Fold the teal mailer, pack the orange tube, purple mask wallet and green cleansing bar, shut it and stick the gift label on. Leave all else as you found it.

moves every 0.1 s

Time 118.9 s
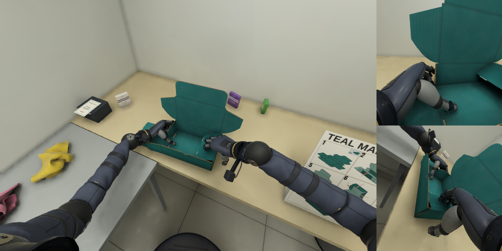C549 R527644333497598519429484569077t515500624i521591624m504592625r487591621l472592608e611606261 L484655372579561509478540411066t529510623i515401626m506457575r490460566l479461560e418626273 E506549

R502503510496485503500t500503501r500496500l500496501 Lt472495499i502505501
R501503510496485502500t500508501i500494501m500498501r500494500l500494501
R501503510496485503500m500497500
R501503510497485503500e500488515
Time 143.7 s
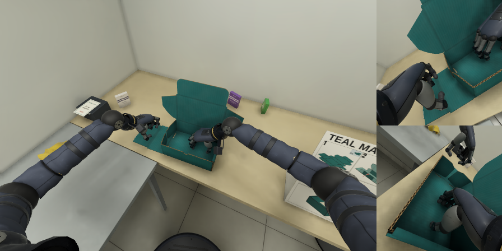C549 R514658349500600501408500540055t515511624i521581625m504583625r487583621l473585609e592601285 L460645363520598501454510412024t516480607i516426608m506456574r490460566l479461560e391605278 E506549

R500502498 Lt500492498i501510497m500500498r500500498l500500498
Lt501483495i503517493m500500497r500500497l501500497
R501504499 L499501500t503479492i504520490m500500497
R502510495499500500500 L497499498501501501500t500504501i499497502m500500501r500500501l500500501
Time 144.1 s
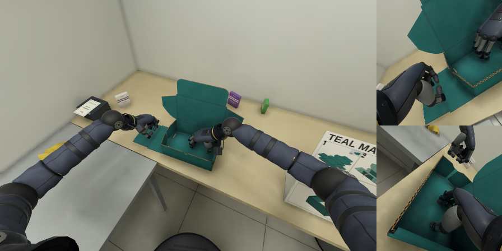C549 R514658349500600501408499540056t514511624i521582625m504583625r487583621l473585609e592601285 L459645363520598501453510412000t518463601i520445600m506456571r491460563l479461557e390605278 E506549

R503516492498500500500 L491499496503503503500t499515504i497484506l500500502
R503517492 L477502492506505507500t498520505i496479506
R503517494498500500500 L467505491508505510500t498512502i498487502m500500501r500500501
L471507495506503508500t499505501m500500501
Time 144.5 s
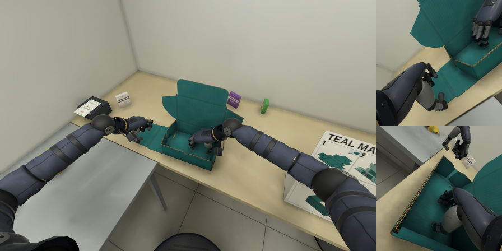C549 R514658349500600501409499541055t512513623i520583625m504583625r487583621l473585609e593602285 L449645360510599509447513416027t516482607i516424607m506456574r491460565l479461559e384601273 E506549

L480510500502500504500t500502500
L485512503500498502500
L486512504500497502500
L486513505500496501500
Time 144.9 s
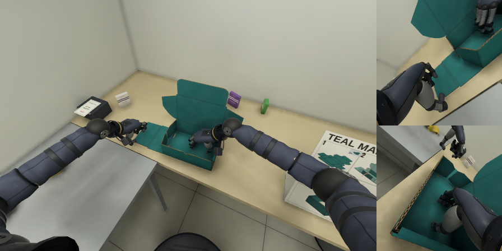C549 R514658349500600501409499541055t512513623i520583625m504583625r487583621l473585609e593602285 L442650361506599511449512415029t516483607i516423608m506456574r491460566l479461559e381600270 E506549

L487513506499495501500
L489512506499496501500
L490511505499496500500
L492509504499497500500
